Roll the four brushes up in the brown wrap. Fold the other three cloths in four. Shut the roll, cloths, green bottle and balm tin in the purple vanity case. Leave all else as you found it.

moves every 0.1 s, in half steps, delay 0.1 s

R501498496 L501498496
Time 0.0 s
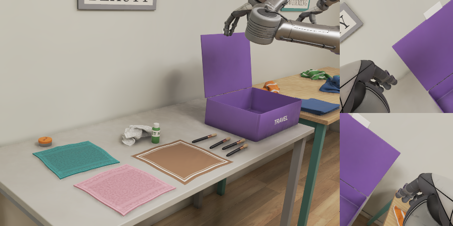C519 R682553770500600500430500571104t509490633i525612635m507613635r489613631e780536760 L580552681500600500570500429104t509510633i525388635m507387635r489387631e580533580

R504498493 L500496487500498500500
R506498487 L497492472500492500500
R510498482 L495490456500488500500
R512498477 L495486444502484501500
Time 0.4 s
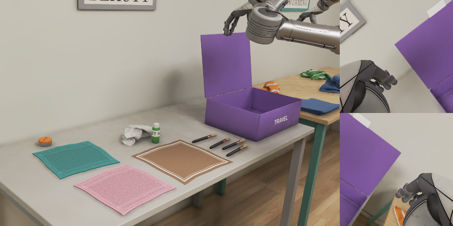C519 R683553768500600500430500571104t509490633i525612635m507613635r489613631e781536759 L580551676500600500573500432104t509510633i525388635m507387635r489387631e580532576

R513498473 L492484434501482503500
R514498469 L490484427499480502500
R515498467 L488482420498476499500
R517500466 L488480414500474500500
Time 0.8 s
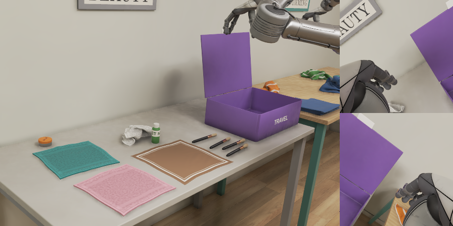C519 R686553762500600500430500571104t509490633i525612635m507613635r489613631e783535759 L577548661499600501583501444104t509510633i525388635m507387635r489387631e582528563

R518500464 L488478408499474502500
R519498462 L487478403499472502500
R521498461 L487476399499470502500
R521498461 L487476397498470499500
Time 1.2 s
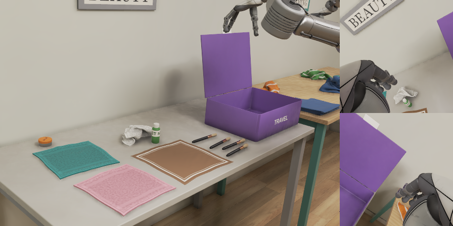C519 R689553755500600500430500571104t509490633i525612635m507613635r489613631e786534758 L574543642498600501593503462104t509510633i525388635m507387635r489387631e589522546

R522500459 L487476397498470499500
R522500459 L485474396499470502500
R521500461 L486476394499468502500
R521498461 L487476397499470502500
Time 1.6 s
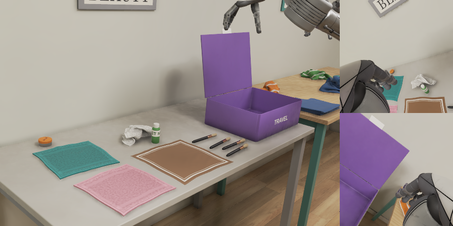C519 R693553746500600500430500571104t509490633i525612635m507613635r489613631e788532757 L570539620497600500599503484104t509510633i525388635m507387635r489387631e602513528

R521498461 L487476399499470502500
R519500462 L488476401499470502500
R518500464 L489478406499472502500e569468457
R517500466 L489478412499474502500
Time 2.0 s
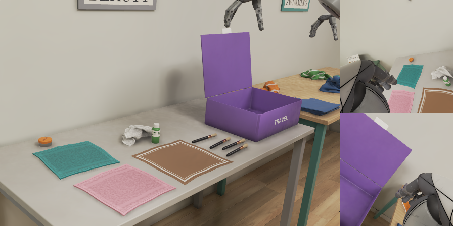C519 R697553738500600500430500571104t509490633i525612635m507613635r489613631e789531756 L567534599496600500600504505104t509510633i525388635m507387635r489387631e620504515

R517500468 L489480418497476501500
R516500470 L491482424497478501500
R515498473 L493484432499480502500
R514498477 L494486441499482502500
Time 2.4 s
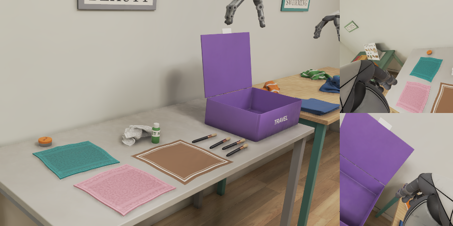C519 R700554732500600500430500571104t509490633i525612635m507613635r489613631e790529756 L564530583496600499598505521104t509510633i525388635m507387635r489387631e632499509

R513498481 L495488450500486500500
R509500484 L496490461500488500500
R507500492 L498494474499492502500
hold
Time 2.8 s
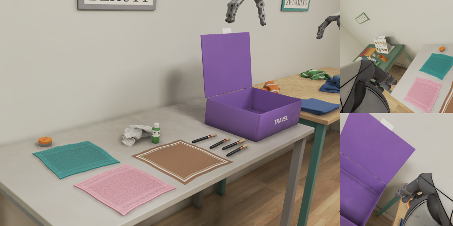C519 R702554729500600500430500571104t509490633i525612635m507613635r489613631e789529756 L563529575495600499595505530104t509510633i525388635m507387635r489387631e637498508

R503498499
R503498499
hold
hold
L505496497
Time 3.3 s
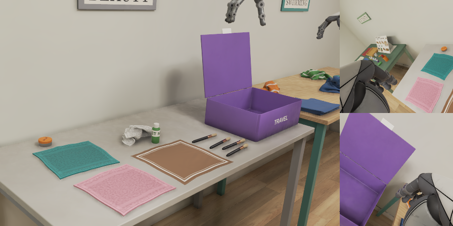C519 R702553729500600500430500571104t509490633i525612635m507613635r489613631e789529756 L563529575495600499595505530104t509510633i525388635m507387635r489387631e637498508

R505498497
L505496497
hold
hold
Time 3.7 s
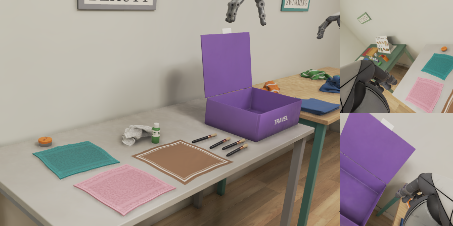C519 R702553729500600500430500571104t509490633i525612635m507613635r489613631e790529756 L563528574495600499595505530104t509510633i525388635m507387635r489387631e638497507

hold
B500502500
B500507500
B500514500
B500521500
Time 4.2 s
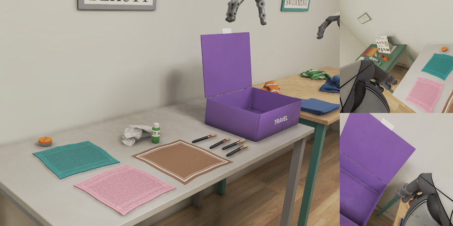C519 R701554728500600500430500571104t509490633i525612635m507613635r489613631e788529754 L563528574495600498595506530104t509510633i525388635m507387635r489387631e636497505

L496502492501500498500 B500529500
B500536500
B500542500
B500547500
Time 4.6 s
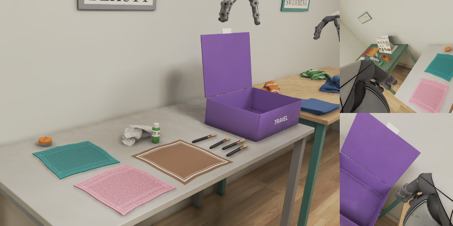C519 R692553719500600500430500571104t509490633i525612635m507613635r489613631e777529744 L553528564495600498595505530104t509510633i525388635m507387635r489387631e625498495

B500552500
L501500496 B500557501
R501498496 B500562501
B500565500
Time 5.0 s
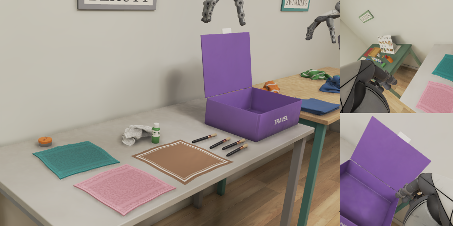C519 R676554703500600500430500571104t509490633i525612635m507613635r489613631e760529727 L537528548495600498595505530104t509510633i525388635m507387635r489387631e608498479

B500568500
B500569500
B500571501
B500571500
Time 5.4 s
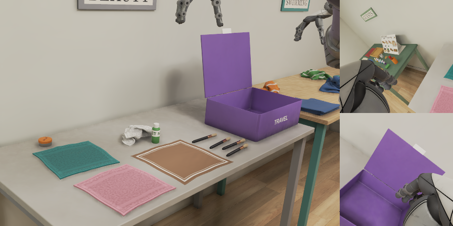C519 R655553682500600500430500571104t509490633i525612635m507613635r489613631e740529707 L516528528496600499595505530104t509510633i525388635m507387635r489387631e588498458

B500571500
B500570500
B500568501
B500565501
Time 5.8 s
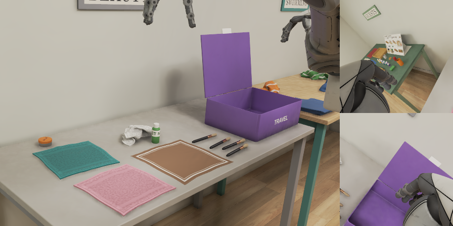C519 R633553661500600500430500571104t509490633i525612635m507613635r489613631e718529686 L495528506496600499595505530104t509510633i525388635m507387635r489387631e567498437

B500562500
B500559500
B500554500
B500549500
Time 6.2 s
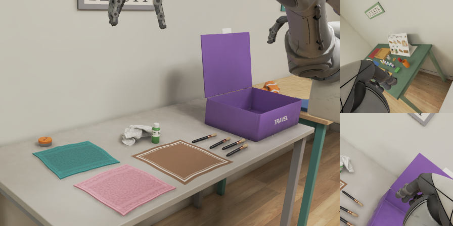C519 R615553643500600500430500571104t509490633i525612635m507613635r489613631e701529668 L476529488496600499595505530104t509510633i525388635m507387635r489387631e549498419

B500543500
B500537500
B500530501
B500523500
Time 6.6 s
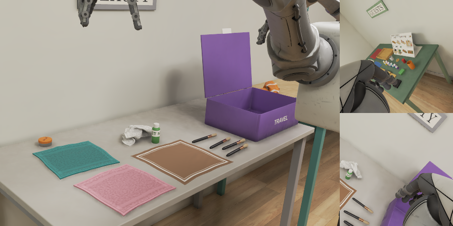C519 R602553630500600500430500571104t509490633i525612635m507613635r489613631e689529657 L464529475496600499595504530104t509510633i525388635m507387635r489387631e537498408

B500516500
B500509500
hold
hold
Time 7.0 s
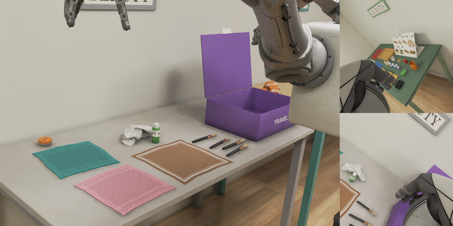C519 R598553626500600500430500571104t509490633i525612635m507613635r489613631e686529654 L460529471496600499595505530104t509510633i525388635m507387635r489387631e534498405

hold
hold
hold
R492512504t500501500i500499500m500499500r500499500 L494508506500504500500
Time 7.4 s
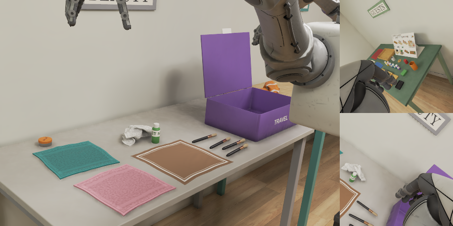C519 R598553627500600500430500571104t509490633i525612635m507613635r489613631e686529654 L460528472495600498595505530104t509510633i525388635m507387635r489387631e534498405

R486528512t500505501i500497501m500498500r500497500 L489518520500510500500
R479540520t500502500i500499500m500499500r500499500 L488526532501514498500
R476546524t500504501i500497501m500499500r500497500 L485530539501516498500
R472554527t500511502i500493501m500497500r500497500 L484536541500518500500
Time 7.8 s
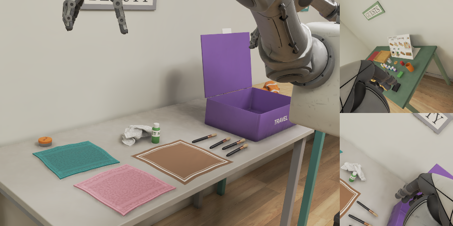C519 R594560629501600500429501571101t509493634i525609636m507611635r489611631e684533655 L457533476496600499597504523104t509510633i525388635m507387635r489387631e530499407

R470558528t500503500i500502499 L486540544500522500500
R466562527t500501499i500502498m500495500r500496500 L486542548502524501500
R465566529t500499499i500504498m500495500r500495500 L487546553503524499500
R462570532t500501499i500499498m500495500r500495500 L486550554501524498500
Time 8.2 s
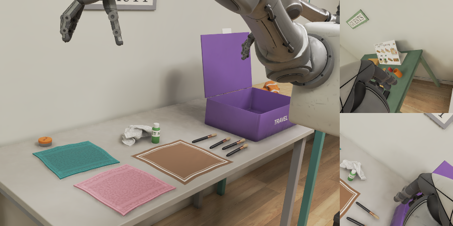C519 R586575637501600499429501571090t510498634i524603638m506606635r489606631e681542657 L453543488497600500600503505104t509510633i525388635m507387635r489387631e523501409

R461574536t500505500i500506498m500499500r500498500 L488552555501526498500
R461576536t501519501i500497500m500495500r500499500 L490552556503528499500
R464576534t500502500i501504499m500497500r500497500 L494552557502528501500
R464574533t500500499i500498499m500495500r500495500 L499554554500528500500
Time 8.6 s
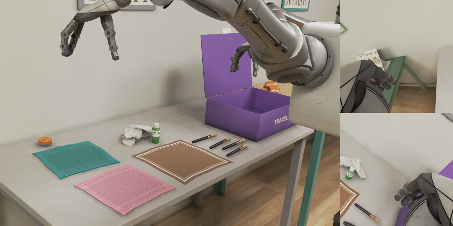C519 R579589643501600499429501571078t512509635i524604637m506602635r489603631e677552657 L451553499499600500599501488104t509510633i525388635m507387635r489387631e515505413

R464574533t500497499i500497499m500495500r500495500 L502554553501530498500
R465572531t500502500i500492500m500495500r500495500 L505554550501528498500
R467572529t501504500i500491500m500495500r500495500 L510552547503528499500
R472566527t501504500i500491500m500495500r500495500 L515550543503528499500
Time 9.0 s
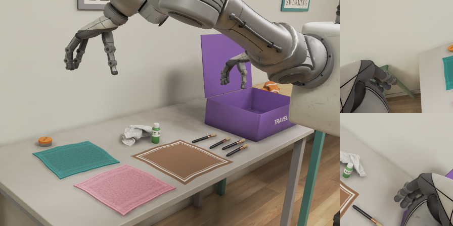C519 R570607651501600499429501571072t512508634i525597636m506595635r489596631e672561657 L451566511500600500594500465104t509510633i525388635m507387635r489387631e507510417

R476562524t500508500i500499500m500498500 L522548537500526500500
R478558522t500501500i500501500m500499500r500499500 L529546533500524500500
R478556522t500502500i500498500m500497500r500497500e482542492 L536544533501526498500
R479558520t500502500i500497500m500495500r500495500 L543548535501528498500
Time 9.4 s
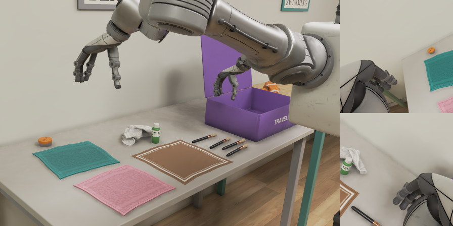C519 R565618656501600499429501571066t512512634i525595636m506593635r489593631e669569655 L456575518500600500587500450104t509510633i525388635m507387635r489387631e504514420

R481560519t501504500i500496500m500495500r500495500 L550552539501528498500
R481558519t501504500i500496500m500495500r500495500 L555552543500528500500
R481560519t501504500i500495500m500495500r500495500 L561554545498530499500
R481560519t501504500m500495500r500495500 L567554547499530497500
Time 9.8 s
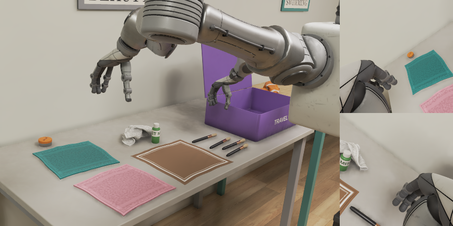C519 R560631660501600499429501571056t513516634i525589636m506587635r489587631e665576654 L466587527500600499574499433104t509510633i525388635m507387635r489387631e498520423

R481560519i500496500m500495500r500495500 L570554550499530497500e461546536
R483558520t501503500i500495500m500496500r500496500 L572554551501530498500
R484556516t500503500i500495500m500495500r500496500 L572552551501530498500
R485554514t501503500i500494500r500497500 L571550546499528497500
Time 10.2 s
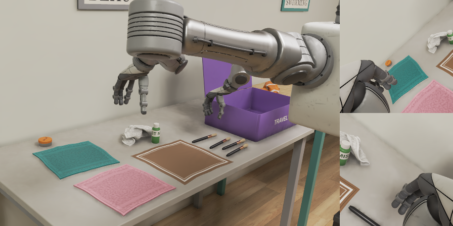C519 R556646665501600499429501571045t514520634i525583636m506580635r489580631e661582652 L483600539501600497555497417104t509510633i525388635m507387635r489387631e491531430

R485550514t501503500i500494499m500496500r500496500 L569546546498526499500
R487546513t501503500i500494499 L566544543500526500500
R490542511t501504500i500495500m500497500r500497500e482528486 L562542541501524498500
R491536510 L558536536499520497500e474530553
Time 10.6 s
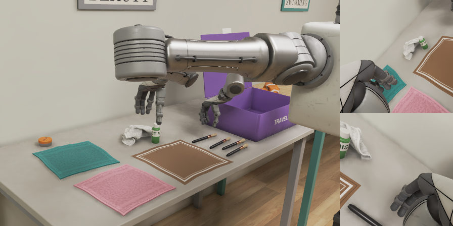C519 R553655667501600500429501571037t514523634i525576635m506576635r489576631e657587649 L495609547501600496541496409104t509510633i525388635m507387635r489387631e485544440

R493530508t500506499i500498499m500497499r500498500 L551530529498518499500e476508553
R496524507t501516497i499492498m500494499 L543522524500514500500e481498546
R497516503t500500501i501500500m500499500 L536518518501512498500e486502536
R500508500t500501500i500499500m500499500 L521510507e493504521
